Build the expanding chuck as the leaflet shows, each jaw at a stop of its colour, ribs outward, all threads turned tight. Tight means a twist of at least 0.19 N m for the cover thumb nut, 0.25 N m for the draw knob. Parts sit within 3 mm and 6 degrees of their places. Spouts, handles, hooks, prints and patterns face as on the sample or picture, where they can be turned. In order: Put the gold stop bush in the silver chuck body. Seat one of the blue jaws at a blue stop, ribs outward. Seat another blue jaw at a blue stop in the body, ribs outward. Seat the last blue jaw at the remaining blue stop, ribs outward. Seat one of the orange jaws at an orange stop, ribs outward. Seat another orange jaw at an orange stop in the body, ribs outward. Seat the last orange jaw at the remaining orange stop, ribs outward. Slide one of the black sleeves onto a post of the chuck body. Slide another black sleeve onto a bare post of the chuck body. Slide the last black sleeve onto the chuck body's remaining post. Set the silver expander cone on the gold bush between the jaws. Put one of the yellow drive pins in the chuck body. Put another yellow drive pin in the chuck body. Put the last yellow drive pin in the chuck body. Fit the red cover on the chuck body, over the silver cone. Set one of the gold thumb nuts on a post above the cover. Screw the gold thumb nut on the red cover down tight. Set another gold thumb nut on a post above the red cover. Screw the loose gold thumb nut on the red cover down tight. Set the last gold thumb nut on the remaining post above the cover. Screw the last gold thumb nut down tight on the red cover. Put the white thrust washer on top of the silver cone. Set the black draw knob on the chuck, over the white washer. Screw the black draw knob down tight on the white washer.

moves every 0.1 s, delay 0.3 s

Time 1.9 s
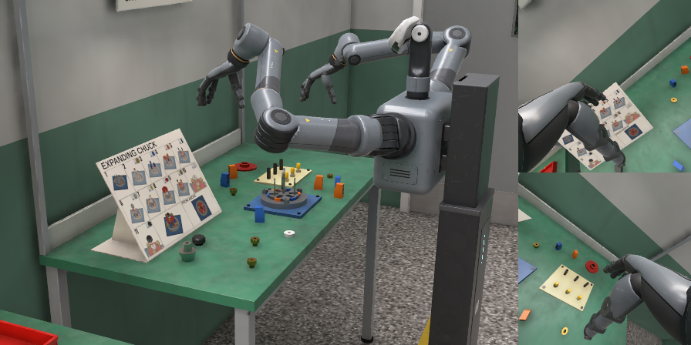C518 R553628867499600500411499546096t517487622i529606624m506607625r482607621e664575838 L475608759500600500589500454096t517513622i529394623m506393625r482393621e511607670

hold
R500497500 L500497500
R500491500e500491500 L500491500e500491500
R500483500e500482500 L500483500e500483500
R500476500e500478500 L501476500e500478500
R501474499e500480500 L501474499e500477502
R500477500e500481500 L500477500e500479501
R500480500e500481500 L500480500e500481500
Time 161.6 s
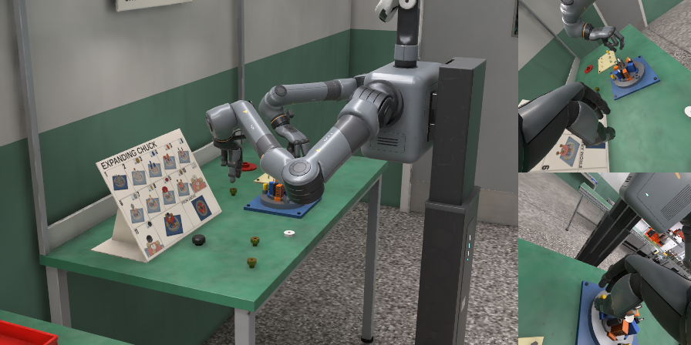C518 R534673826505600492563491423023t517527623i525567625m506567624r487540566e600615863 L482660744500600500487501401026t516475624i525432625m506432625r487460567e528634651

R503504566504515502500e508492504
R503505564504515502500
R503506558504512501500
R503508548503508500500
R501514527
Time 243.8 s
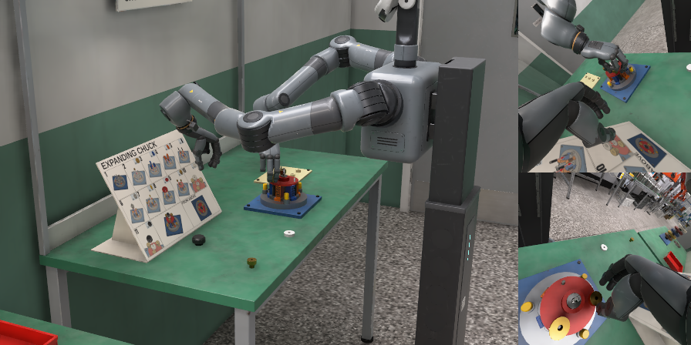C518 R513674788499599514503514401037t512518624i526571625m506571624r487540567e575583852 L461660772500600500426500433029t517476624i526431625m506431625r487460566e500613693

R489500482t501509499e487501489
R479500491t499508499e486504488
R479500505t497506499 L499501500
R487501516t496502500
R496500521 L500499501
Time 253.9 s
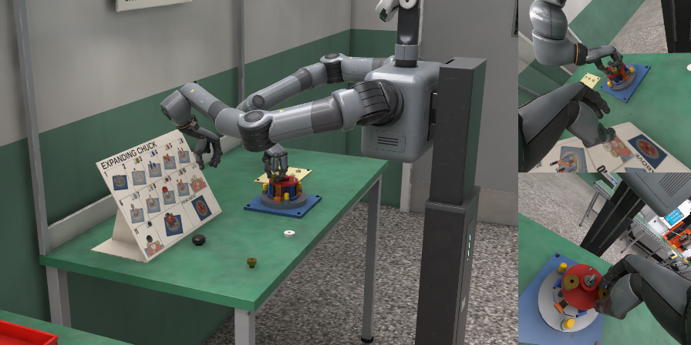C518 R513675791500600499579500439019t517527623i525562625m506562625r487540566e564597842 L461660772500600500426500433029t517476624i526431625m506431625r487460566e500613693

R501500499500528500500i499486495r500500497
R501499499500522500500m500487494r500500497
Rr500500497
hold
Rt509527490i499489496r500501497
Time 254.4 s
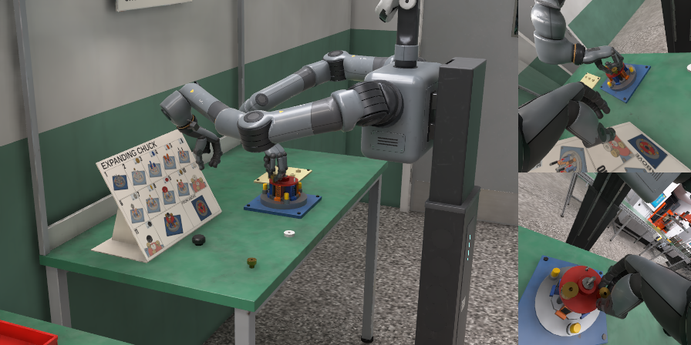C518 R513675792500600500559500419016t513529623i525560624m506563624r487540561e568595847 L461660772500600500426500433029t517476624i526431625m506431625r487460566e500614693

hold
hold
R500500499500515500500r500501499
R500500499500527500500e516493515
R500499499500521500500
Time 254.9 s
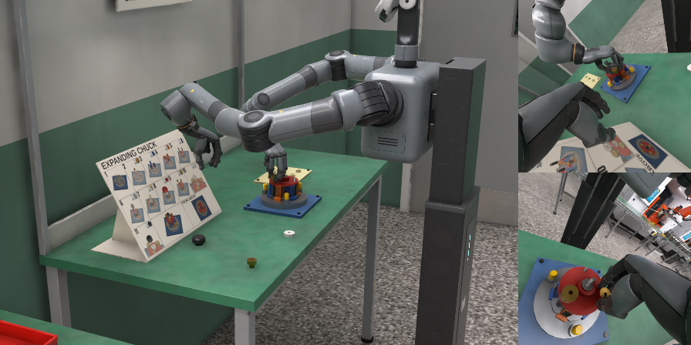C518 R513675792500600500558500419016t514529623i525560624m506563624r487541558e568595847 L461660772500600500426500433029t517476624i526431625m506431625r487460566e500614693

hold
R499500499
Rt509527490m500486494r500501499
hold
hold
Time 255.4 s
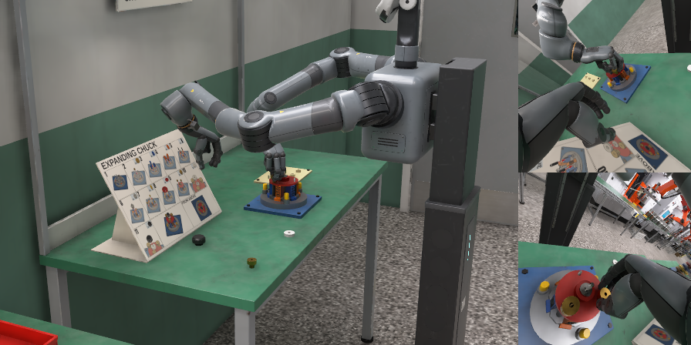C518 R514675792500600500535500406016t514529623i525560624m506563624r487542557e573593851 L461660772500600500426500433029t517476624i526431625m506431625r487460566e500614693

R500500499500515500500
R500500499500527500500
R500500499500521500500
hold
hold
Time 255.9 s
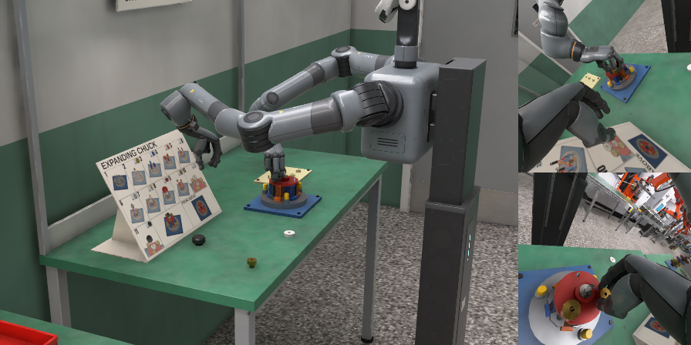C518 R514675791500600500516500401015t517529623i525559623m506563624r486543556e577592854 L461660772500600500426500433029t517476624i526431625m506431625r487460566e500614693

hold
R498499500
hold
hold
R498500500500510501500e503491502
R498500500500517501500
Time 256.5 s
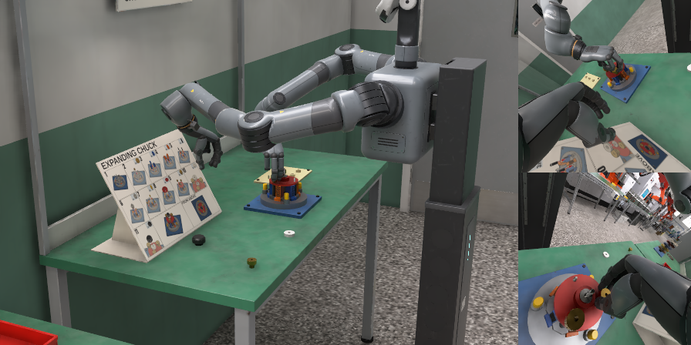C518 R514675791500600500510500400014t518530623i525558623m506563624r486543556e578591855 L461660772500600500426500433029t517476624i526431625m506431625r487460566e500614693

R497499500500513500500i499492498m500485494
R497500500500505500500
hold
hold
hold
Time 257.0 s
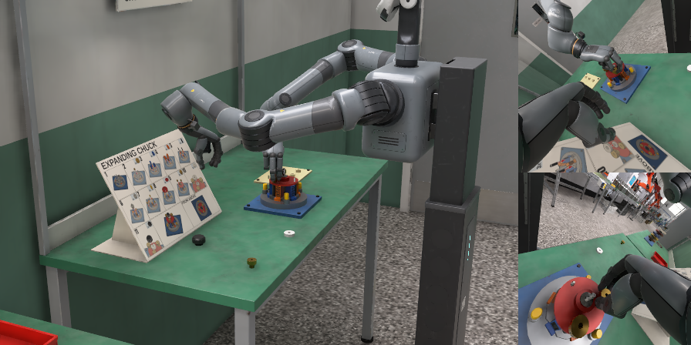C518 R514675791500600499494499400014t517530623i524558624m506564625r486543556e580588856 L462660772500600500426500433029t517476624i526431625m506431625r487460566e500613693

Rt504520493i500494497m500488495
Rt501507498i500498499m500496498
Rt500499500i500501500m500501500
Rt500499500i500501500m500501500
Rt500499500i500502500m500502500
Rt500498500i500502500m500502500
Rt500496500i501506500m500505500r500499502
Rt499496500i501508500m500503500r500499505
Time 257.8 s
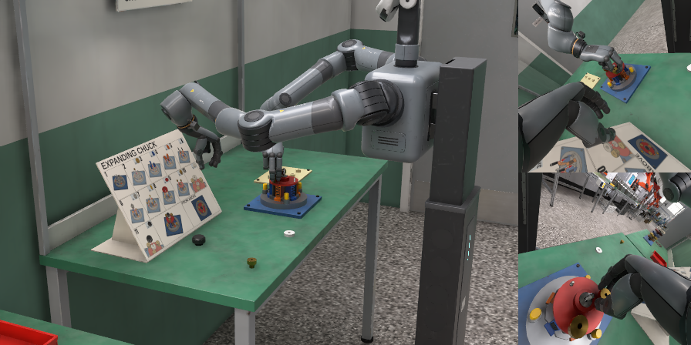C518 R514675791500600499493499400018t517528623i525560624m506565625r486543556e580588856 L461660772500600500426500433029t517476624i526431625m506431625r487460566e500613693

Ri501508500r500497506
Rt499500500i500504500r500498506
R501500500500499500500i500500501r500499505
R500500500500494500500r500500504
R500500500500487500500i500499500
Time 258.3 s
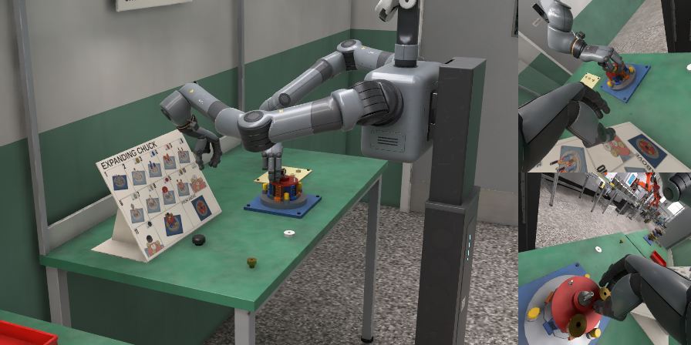C518 R513675791500600499493499400029t517523623i526570624m506569625r487540562e580588856 L461660772500600500426500433029t517476624i526431625m506431625r487460566e500613693

R500500500500477500500
R499499500500470500500e482512487
R499500500500466500500
R499500500500463500500e475507479
R500500500500465500500
